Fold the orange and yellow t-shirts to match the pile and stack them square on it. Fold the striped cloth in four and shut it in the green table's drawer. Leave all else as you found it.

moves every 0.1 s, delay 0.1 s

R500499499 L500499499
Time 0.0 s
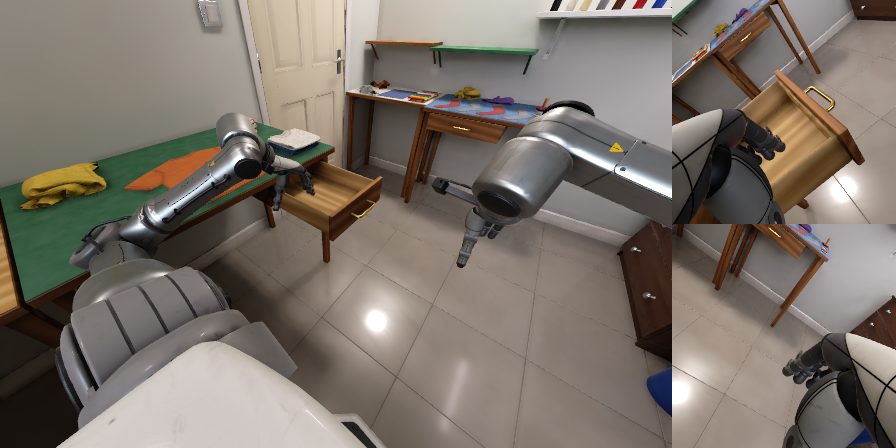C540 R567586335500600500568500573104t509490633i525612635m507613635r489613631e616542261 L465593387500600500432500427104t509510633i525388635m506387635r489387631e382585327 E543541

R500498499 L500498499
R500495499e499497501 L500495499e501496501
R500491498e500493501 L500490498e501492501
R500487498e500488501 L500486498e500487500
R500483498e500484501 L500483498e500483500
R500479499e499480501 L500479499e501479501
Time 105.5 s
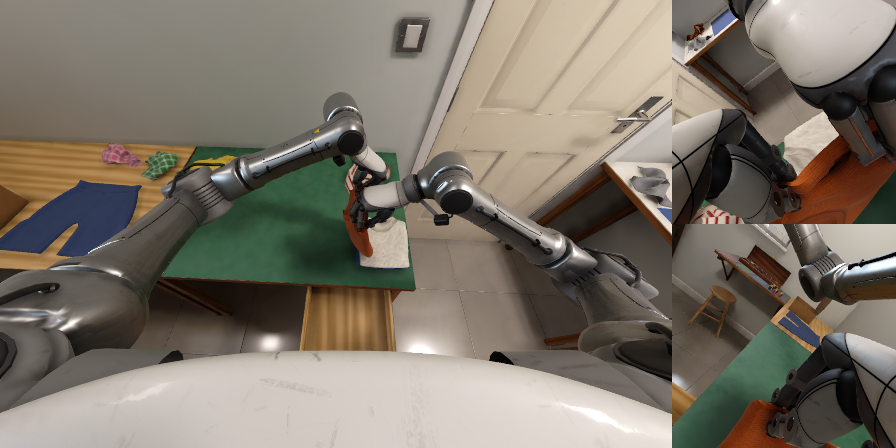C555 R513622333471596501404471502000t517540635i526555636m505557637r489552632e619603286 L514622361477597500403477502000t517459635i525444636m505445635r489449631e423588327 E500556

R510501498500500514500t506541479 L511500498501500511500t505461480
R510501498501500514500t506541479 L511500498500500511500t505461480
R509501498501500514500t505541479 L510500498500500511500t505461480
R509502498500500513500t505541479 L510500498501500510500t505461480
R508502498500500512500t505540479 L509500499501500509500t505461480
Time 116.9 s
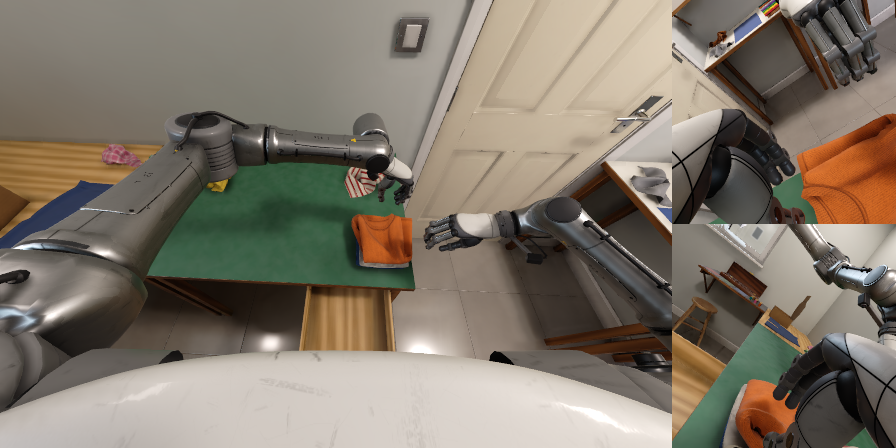C555 R565636325458590504410457511032t515526634i525575635m507575635r489575632e638594242 L535633364490600500401490496032t515473634i525425635m506425635r489425631e434565336 E500556

R501490496499502495500 L466500504500500497500e470502497
R501491497500503495500 L466500505500500497500
R501492496500503495500 L466500505
R501493496500502495500 L466499504500500498500
R501495496499502495500 L467499504500500498500
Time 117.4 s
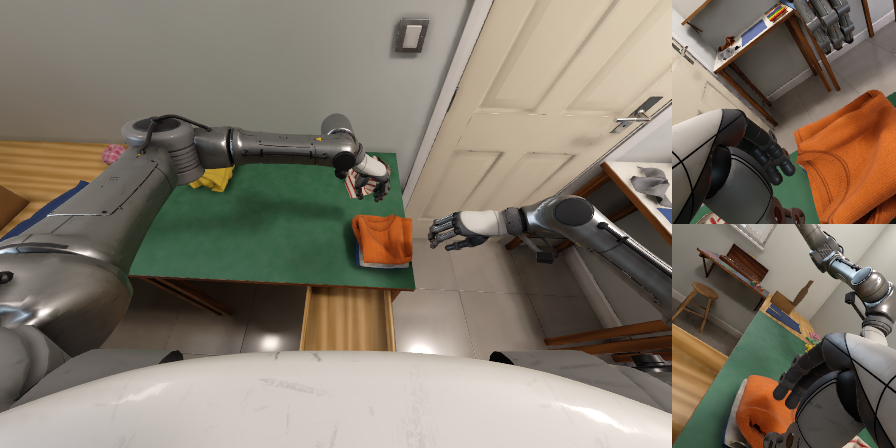C555 R567632323466594505407466516032t515526634i525575635m507575635r489575632e642588241 L519633367495600500400495496032t515473634i525425635m506425635r489425631e418565335 E500556

R500496497499502496500 L467499504499500498500
R499496498500502496500 L469499504499500498500
R499497498500502496500 L471499503500500498500
R499498497500502497500 L473500502
R499498497500502498500 L477500502500500499500
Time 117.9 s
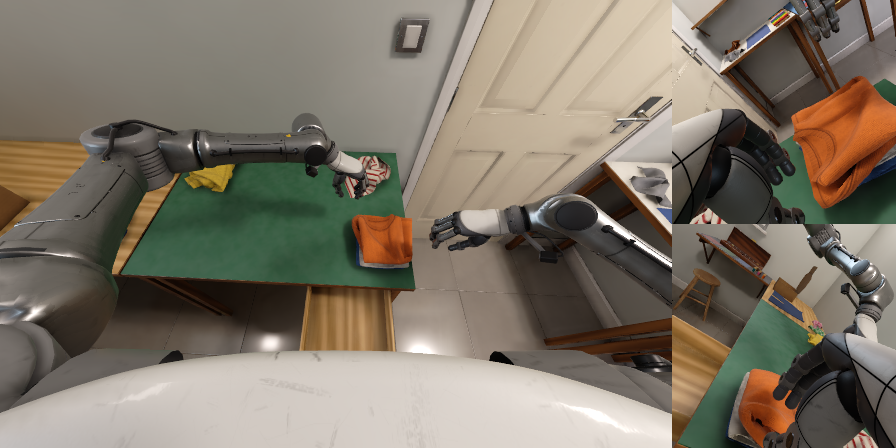C555 R567631323473596505406473519032t515526634i525575635m507575635r489575632e644583240 L504633369500600500400500496032t515473634i525425635m506425635r489425631e404565330 E500556

L486499501
R499499499500500499500
hold
hold
hold
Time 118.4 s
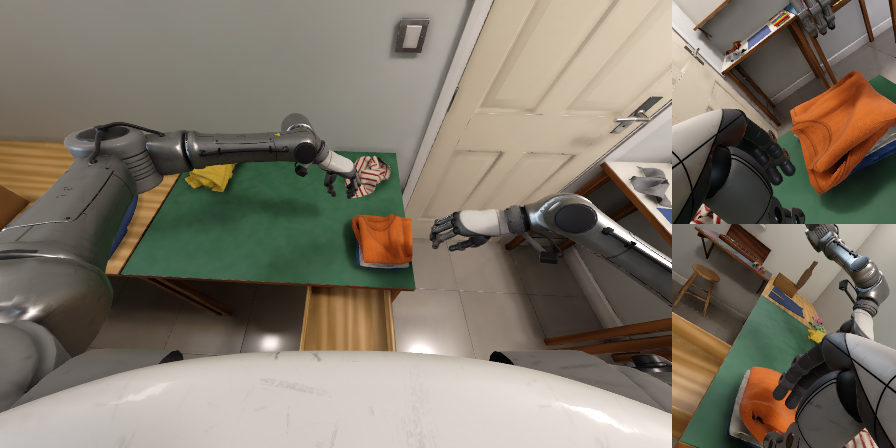C555 R568631322475597505406474520032t515526634i525575635m507575635r489575632e645582240 L499633370500600500400500496032t515473634i525425635m506425635r489425631e399566329 E500556

hold
R501502505500499501500t500502500i500497500m500497500r500496500 L496502496500500497500t501496500i500503500m500503500r500504500
R504505511500499503500t501504500i500496500m500495500r500494500 L493505494500501494500t501494500i500505500m500504500r500505500e490507494
R505508517501498505500i500496500 L492509492500501491500m500504500r500505500e485512490
R505509519501498505500t501503500i500496500m500495500r500494500 L492511492500501490500t501495500i500505500m500504500r500505500
R505511521501497505500t500503500i500496500m500495500r500494500 L492513490500501488500t501496500i500505500m500504500r500505500
